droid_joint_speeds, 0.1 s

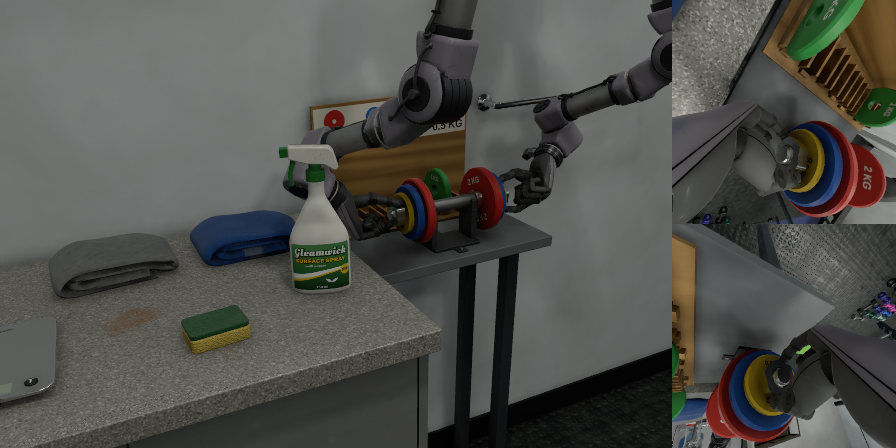R joints -26 8 91 69 -78 105, 192 -106 86, 35 94 0, -49 18 -85, 26, tips 12 20 124, 23 76 125, 5 45 63, -12 43 56, -28 40 51. L joints 3 7 67 52 -93 38, 288 151 82, -54 -83 -10, -29 8 95, 27, tips 14 -17 124, 23 -74 125, 5 -45 63, -12 -43 56, -28 -40 51. Torso joints 775. Base. Camera -516 1016 529, 70 -61 -36, -67 -74 -5

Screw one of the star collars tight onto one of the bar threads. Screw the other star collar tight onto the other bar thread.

[0.35, 0.09, -0.45, 0.40, -0.64, 0.69, 0.89, 0.000, 0.000, 0.000, 0.000, 0.000, 0.000, 0.000, 0.000, 0.000, 0.000, 0.000, 0.000, 0.000, 0.000, 0.000, -0.20, 0.10, 0.19, 0.37, 0.35, -0.47, 0.88, 0.000, 0.000, 0.000, 0.000, 0.000, 0.000, 0.000, 0.000, 0.000, 0.000, 0.000, 0.000, 0.000, 0.000, 0.000, 0.000, 0.000, 0.000, 0.00]
